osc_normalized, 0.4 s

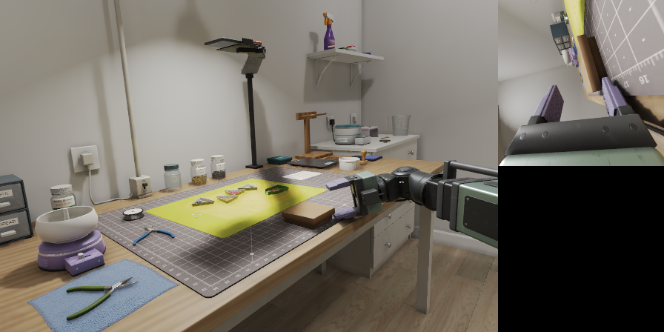R 541 -129 53, 69 69 -20, -14 -14 -98, 66. Base. Camera 161 552 293, 70 -70 -18, -71 -70 -6

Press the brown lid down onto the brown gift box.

[-0.018, -0.014, 0.001, 0.000, 0.000, 0.000, -0.40, 0.000, 0.000, 0.000]
